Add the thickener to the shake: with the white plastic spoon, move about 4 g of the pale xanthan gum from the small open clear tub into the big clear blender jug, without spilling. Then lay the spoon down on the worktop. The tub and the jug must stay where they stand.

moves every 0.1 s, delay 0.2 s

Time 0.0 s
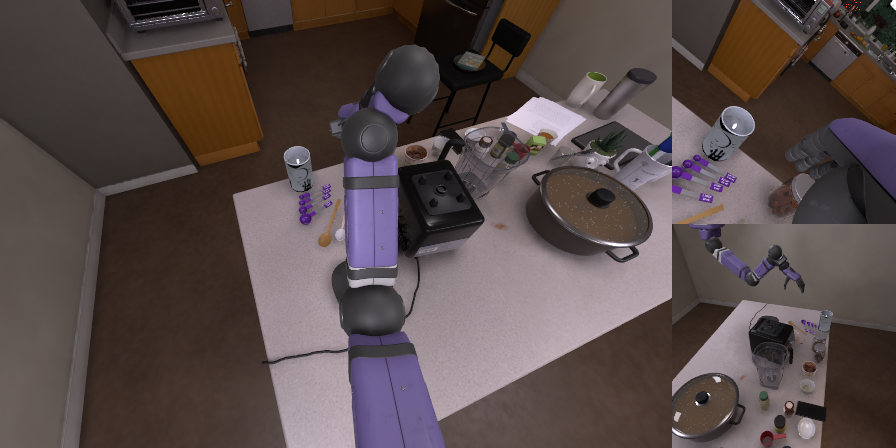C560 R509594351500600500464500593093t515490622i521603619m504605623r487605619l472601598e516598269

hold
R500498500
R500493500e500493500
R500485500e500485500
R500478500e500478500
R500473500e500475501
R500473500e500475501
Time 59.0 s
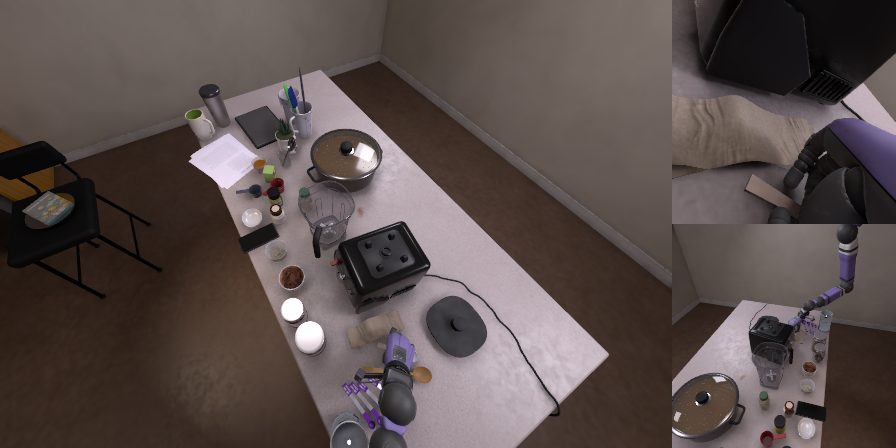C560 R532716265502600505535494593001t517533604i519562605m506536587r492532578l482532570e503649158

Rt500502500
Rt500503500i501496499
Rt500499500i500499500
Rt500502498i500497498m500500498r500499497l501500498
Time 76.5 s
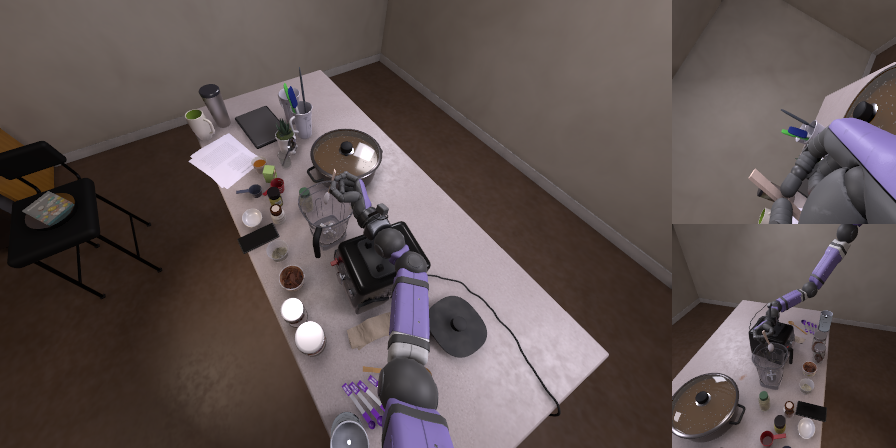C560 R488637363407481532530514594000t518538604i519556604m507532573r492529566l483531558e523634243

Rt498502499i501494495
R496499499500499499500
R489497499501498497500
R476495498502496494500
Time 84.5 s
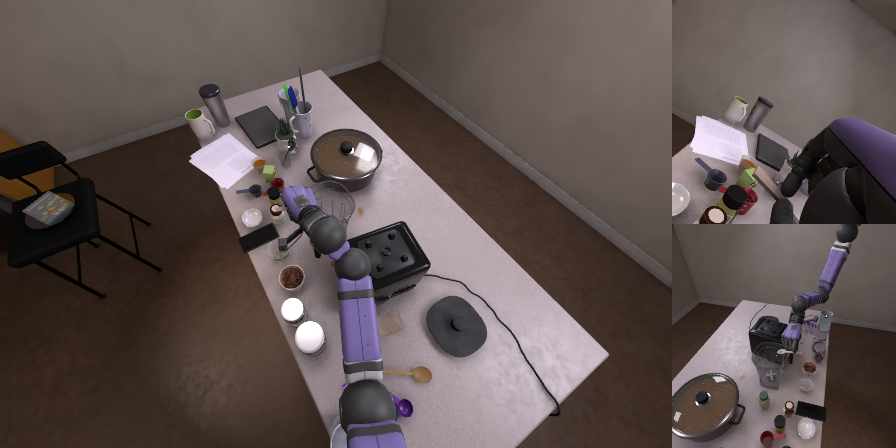C560 R460650350463586535467453582000t518538604i519556604m507532573r492529566l483531558e508640236

R515493505500503520500
R514493505501503520500
R514494505500503520500
R514493506499503519500
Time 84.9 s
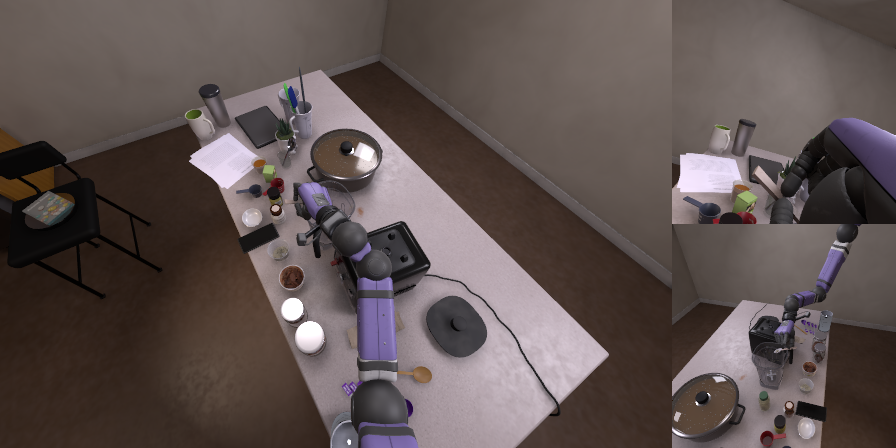C560 R465646352442573536485446583000t518538604i519556604m507532573r492529566l483531558e513641234

R514493506498503519500
R514493505497502519500
R513494506495501519500
R513493507493501518500
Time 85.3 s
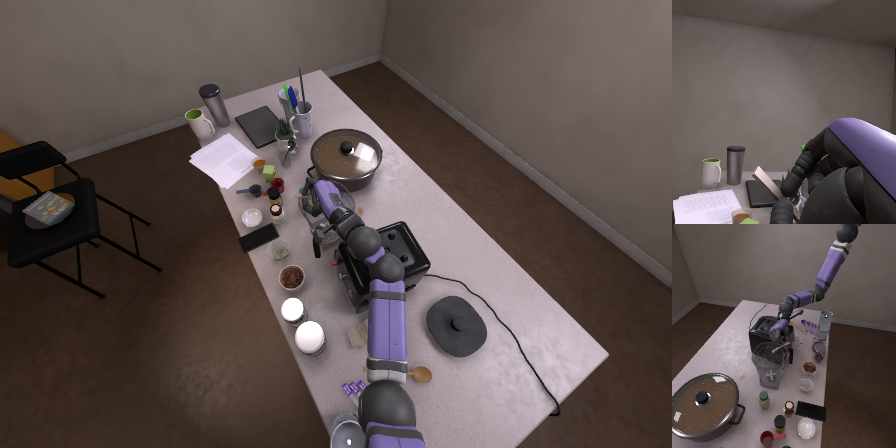C560 R470643354426555538504447584000t518538604i519556604m507532573r492529566l483531558e516641235

R512493507492501518500
R513493506491500517500
R513494507491500517500
R513495507491500517500
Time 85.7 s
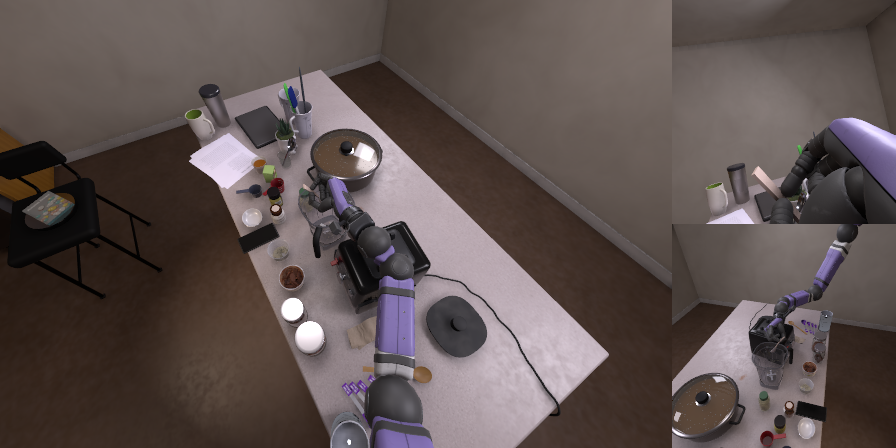C560 R475640356414538534517458589000t518538604i519556604m507532573r492529566l483531558e519639237

R512497506491500518500
R513498507491500518500
R513500507491500518500
R513501507491500517500
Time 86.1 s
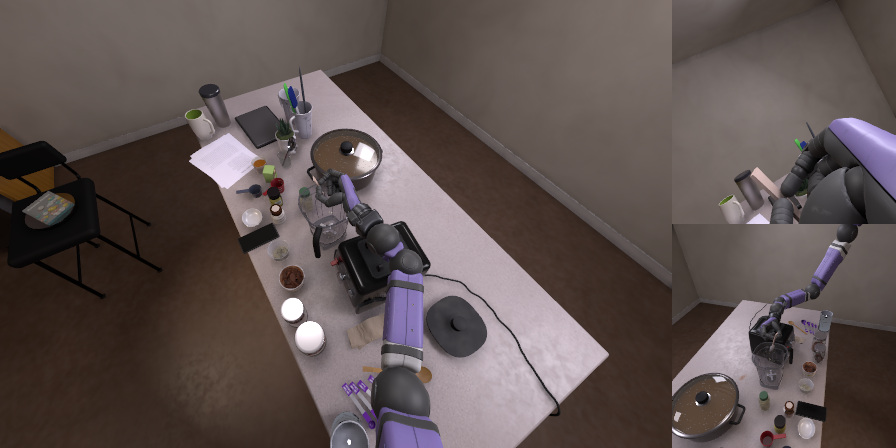C560 R480637359407520530525475594000t518538603i519556604m507532573r492529566l483531558e521636241

R512502506490500517500
R513501507491501517500
R513502507491501518500
R512503505492500516500
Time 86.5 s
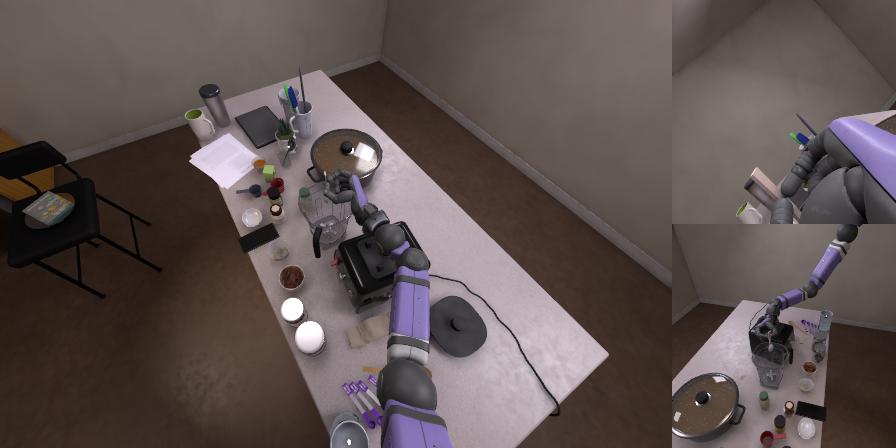C560 R484637361404503529528492596000t518538603i519556604m507532573r492529566l483531558e523634243

R510502505493500513500
R506501504495500509500
R504501502497500506500
R502500501498500503500
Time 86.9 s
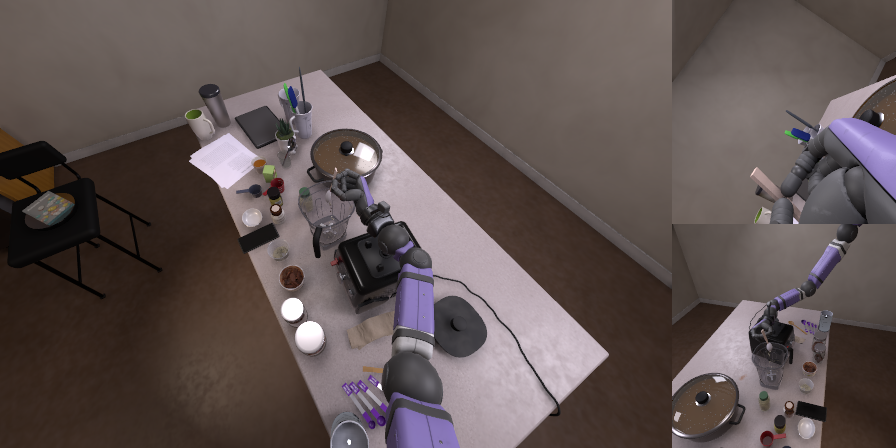C560 R489637364406483530529511595000t518538603i519556604m507532573r492529566l483531558e525632246

hold
hold
hold
hold
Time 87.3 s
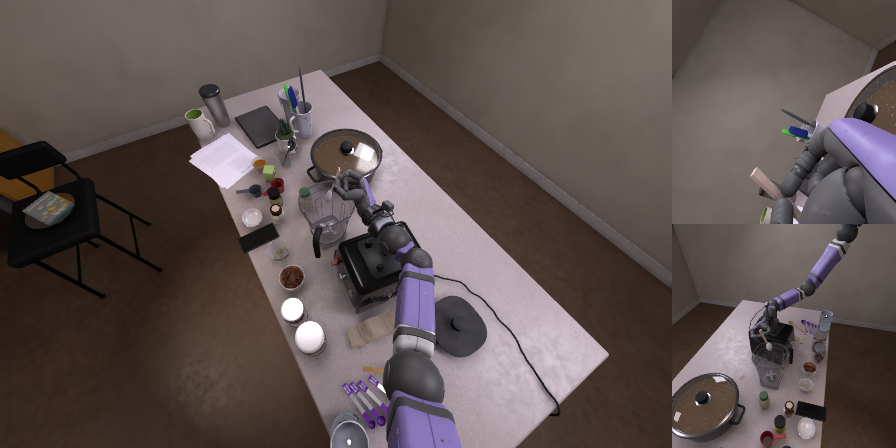C560 R490637364407480530528515595000t518538603i519556604m507532573r492529566l483531558e525631246

hold
hold
hold
hold
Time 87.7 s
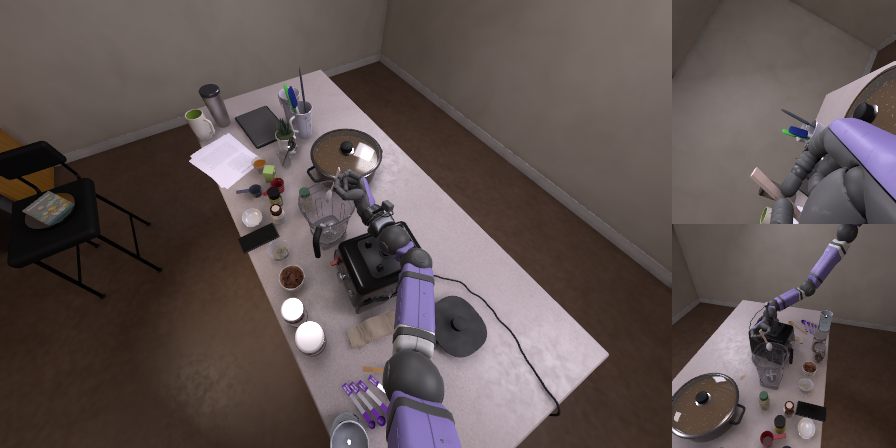C560 R490637364407480531528514595000t518538603i519556604m507532573r492529566l483531558e525632246

hold
hold
R492499500501499499500
R482497500502497497500
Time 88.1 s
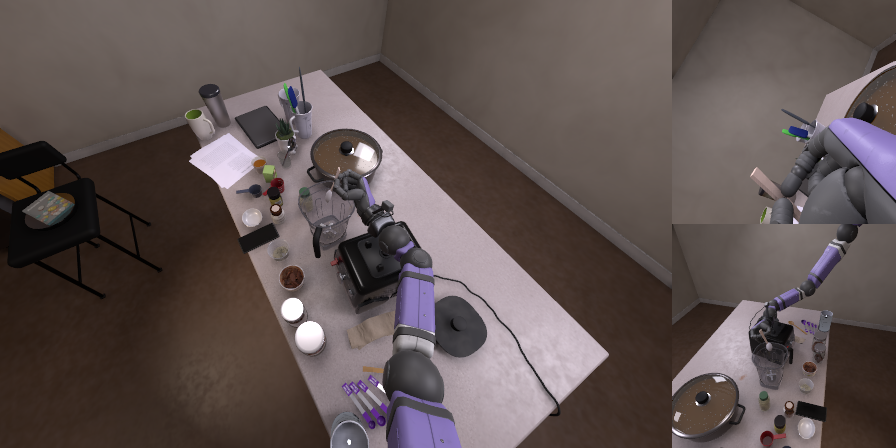C560 R490637364407480531528514595000t518538603i519556604m507532573r492529566l483531558e525632246

R467495499503495494500
R456495497504494490500
R446497495504493488500
R444499493505492488500
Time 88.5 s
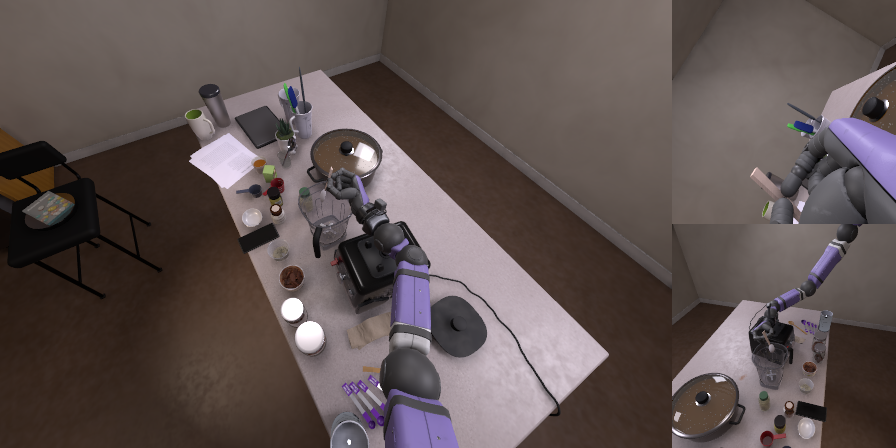C560 R481636364404485526524510597000t518538603i519556604m507532573r492529566l483531558e522631247

R444502491505493488500
R445507488505494487500
R446514485505494487500
R449519484505495487500
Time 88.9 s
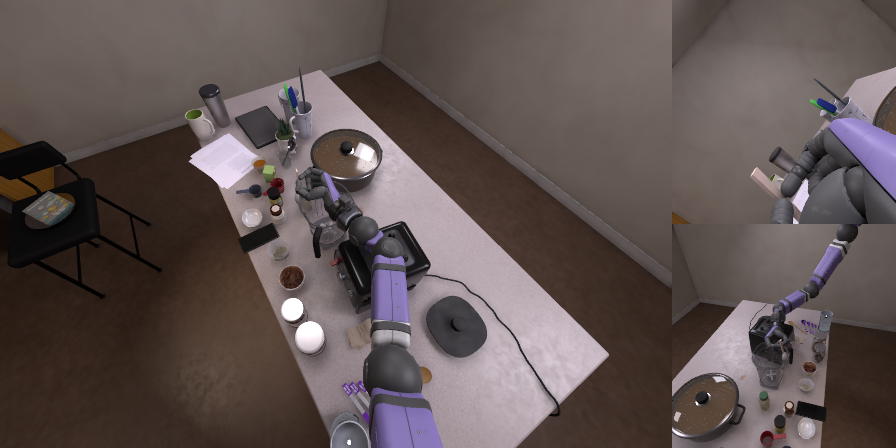C559 R465632356401500516516500599000t518538603i519556604m507532573r492529566l483531558e519627243

R454527482504497486500
R459534480504498486500
R468540480503500487500
R475545480502501487500
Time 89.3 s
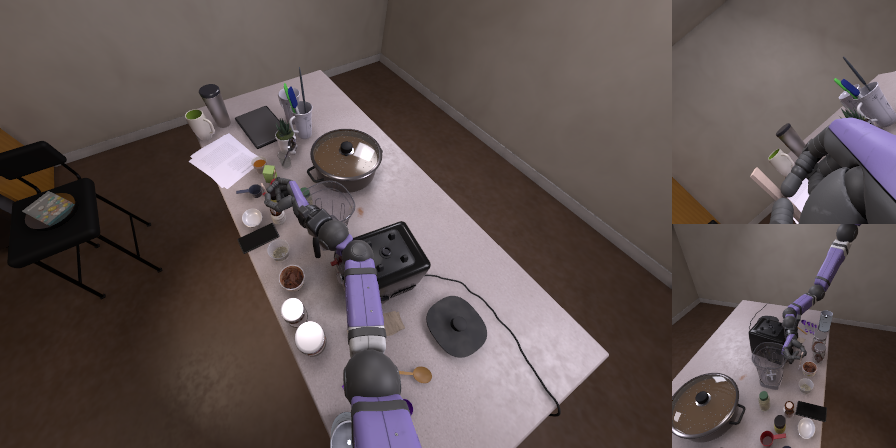C559 R447640350402516511510492599000t518538603i519556604m507532573r492529566l483531558e513629241

R483549479501502487500
R490550481501503488500
R497549484501504490500
R500544488500503493500
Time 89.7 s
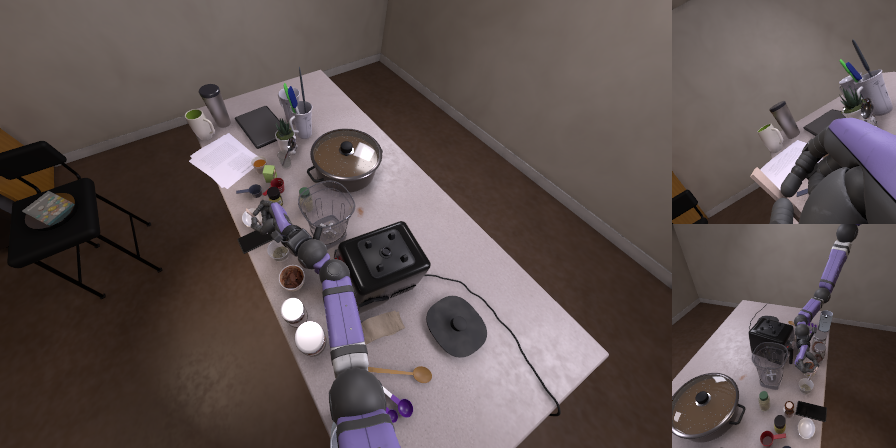C560 R430662346407534512507487599000t518538603i519556604m507532573r492529566l483531558e501638238

R501536493500502496500
R501530498500501498500
R500526499
R500523500
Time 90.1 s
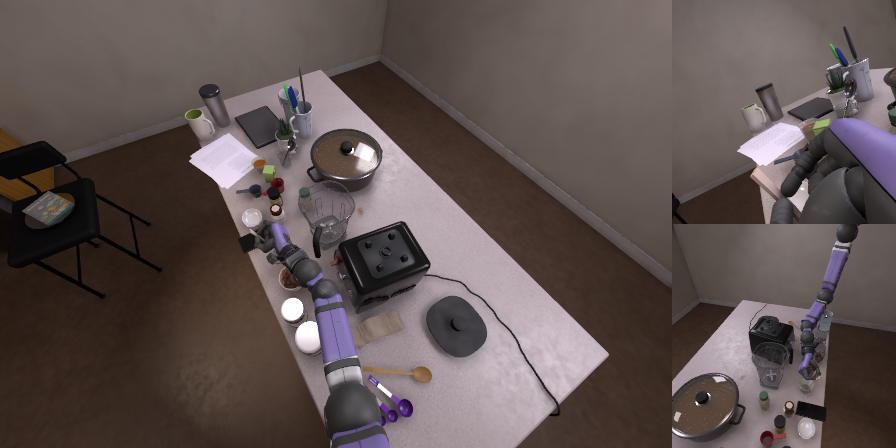C560 R429682341411543516510485598000t518538603i519556604m507532573r492529566l483531558e499640234

R500520500
R500516500
R500512501500500499500
R500511500500500498500
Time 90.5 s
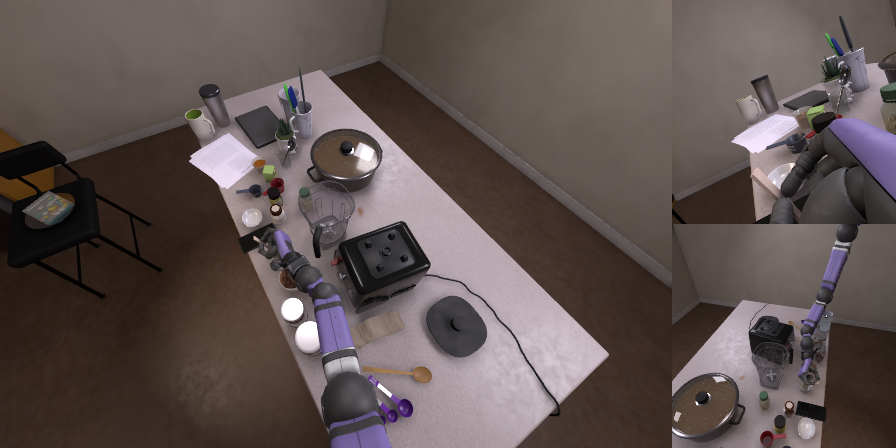C560 R429691341411544516510485598000t518538603i519556604m507532573r492529566l483531558e498637240

R500508500501499493500
R500506500502498488500
R500505500503497487500
R500504500503498488500
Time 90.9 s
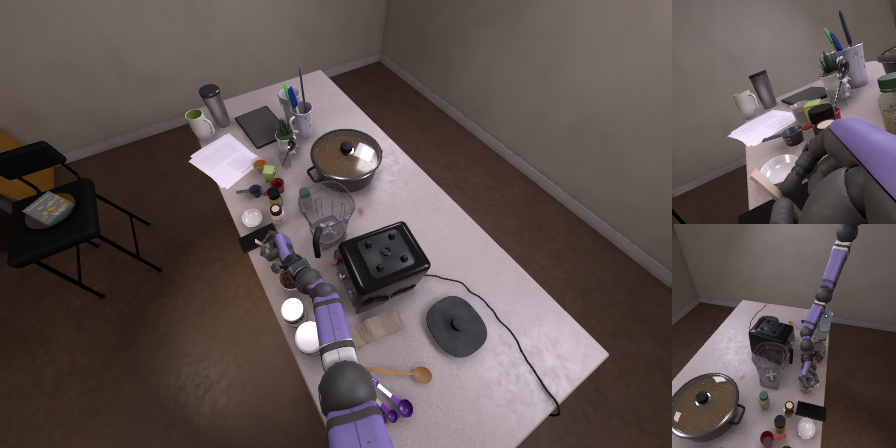C559 R436691336414549516509483598000t518538603i519556604m507532573r492529566l483531558e503632236

R500504499502498488500
R500505499502498488500
R502504501503498487500
R503505500503498486500
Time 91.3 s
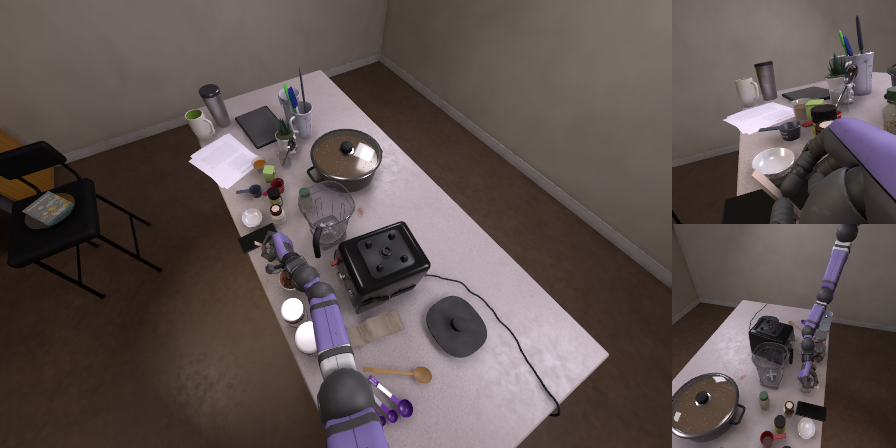C559 R436694336424563515502479598000t518538603i519556604m507532573r492529566l483531558e502633234

R502504498504498486500
R500503498504498486500
R499502497505498486500
R497500497506498486500
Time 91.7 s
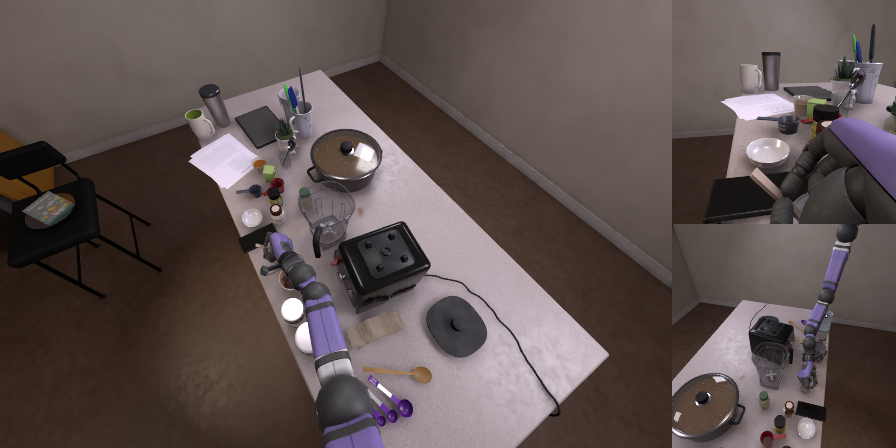C560 R431700340436575517494474596000t518538603i519556604m507532573r492529566l483531558e495639235

R497500496506498485500
R496500496507498484500
R495500496508498483500
R494501496509498482500
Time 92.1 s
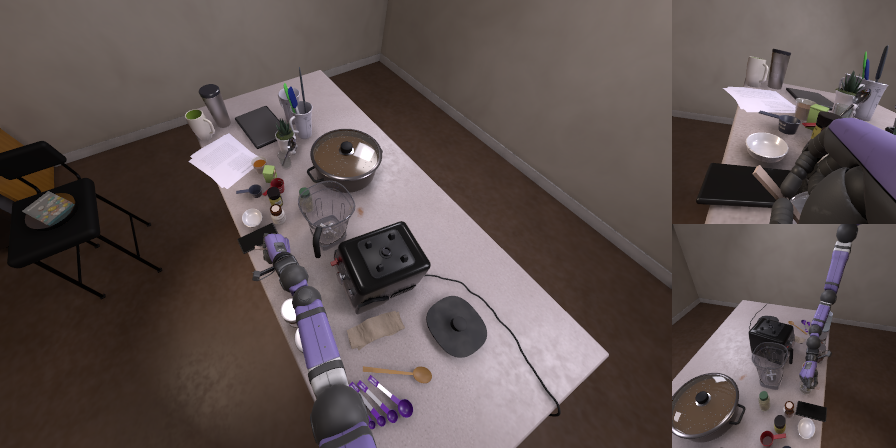C560 R431701339452585521486469594000t518538603i519556604m507532573r492529566l483531558e493641231

R494501497509498482500
R495501497508499482500
R496500497507499483500t500502500
R496498498507499484500
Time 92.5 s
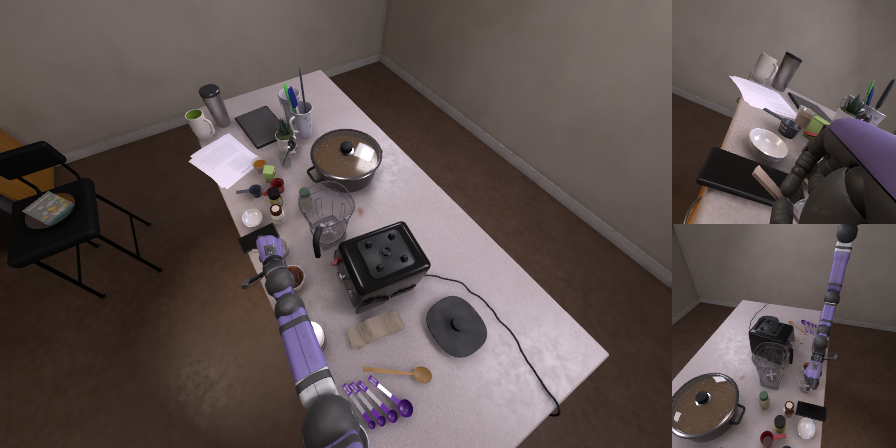C559 R436697334471591530476463590000t518538603i519556604m507532573r492529566l483531558e495637224

R497496499506500485500
R497493499505500486500
R497490500504500487500
R498489500504500488500
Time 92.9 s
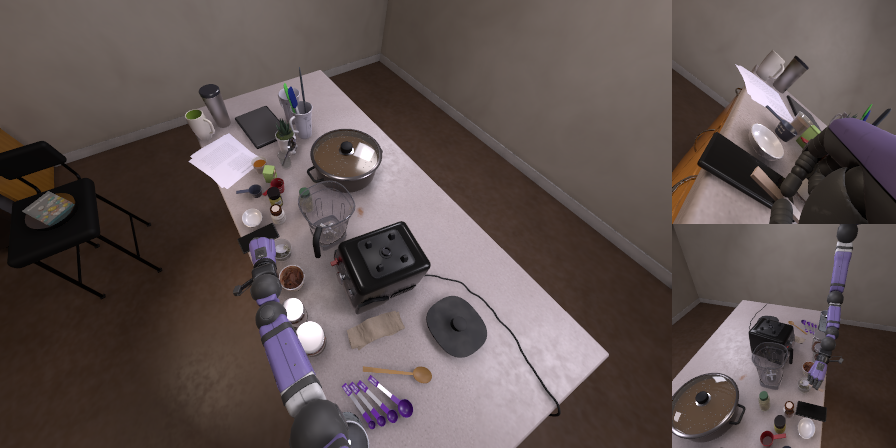C560 R429700338494592540465461585000t518537604i519556604m507532573r492529566l483531558e484641226

R498486500503500489500
R498485499503500489500
R498486500502500492500
R499490500501500495500
